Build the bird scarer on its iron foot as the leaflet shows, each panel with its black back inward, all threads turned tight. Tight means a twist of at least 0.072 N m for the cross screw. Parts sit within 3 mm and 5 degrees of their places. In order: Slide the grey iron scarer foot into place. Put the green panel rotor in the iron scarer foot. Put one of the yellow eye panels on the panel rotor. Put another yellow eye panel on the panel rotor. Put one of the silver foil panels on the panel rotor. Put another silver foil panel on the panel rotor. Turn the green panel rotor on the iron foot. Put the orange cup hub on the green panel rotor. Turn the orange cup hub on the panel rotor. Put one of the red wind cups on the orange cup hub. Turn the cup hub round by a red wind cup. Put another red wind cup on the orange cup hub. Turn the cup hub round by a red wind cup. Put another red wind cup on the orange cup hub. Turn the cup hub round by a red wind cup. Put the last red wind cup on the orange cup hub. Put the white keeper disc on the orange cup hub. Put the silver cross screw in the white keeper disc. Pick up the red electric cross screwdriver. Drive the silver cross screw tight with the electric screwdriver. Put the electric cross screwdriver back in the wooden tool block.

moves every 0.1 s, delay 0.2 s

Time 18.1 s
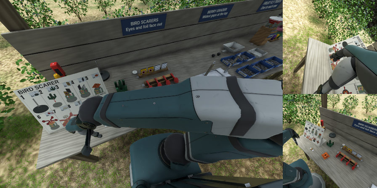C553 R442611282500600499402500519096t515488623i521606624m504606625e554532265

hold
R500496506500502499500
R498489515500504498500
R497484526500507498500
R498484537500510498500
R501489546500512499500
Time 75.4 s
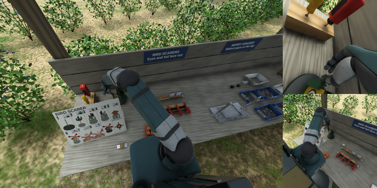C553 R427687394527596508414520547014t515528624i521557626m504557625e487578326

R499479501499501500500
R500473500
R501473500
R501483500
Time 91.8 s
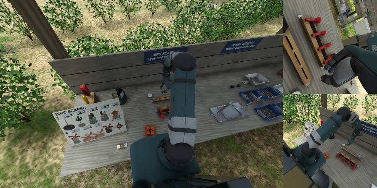C553 R546672390463593503542520411015t515527624i521557625m504557625e545568338

R558518513501512500500
R555518513501510500500
R550517512501509500500
R539514510501507500500
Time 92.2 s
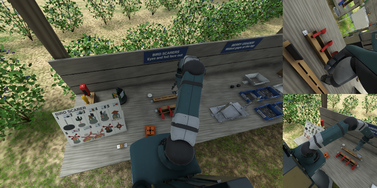C553 R575680395464593511522520405015t515527624i521557625m504557625e561580342

R527511507501504500500
R513506504
R503502502501501499500
hold
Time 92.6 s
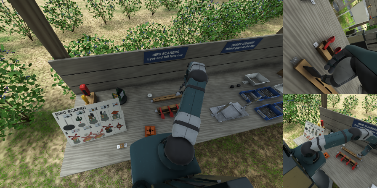C553 R593686399465592515512521403015t515527624i521557625m504557625e571594344

hold
hold
hold
hold
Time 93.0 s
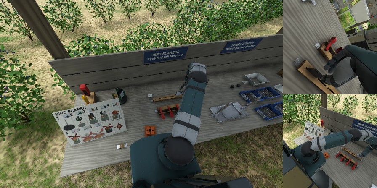C553 R594686400466592516511521403015t515527624i521557625m504557625e572595344

R499500500
hold
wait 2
R500508500500499501500
R500517501
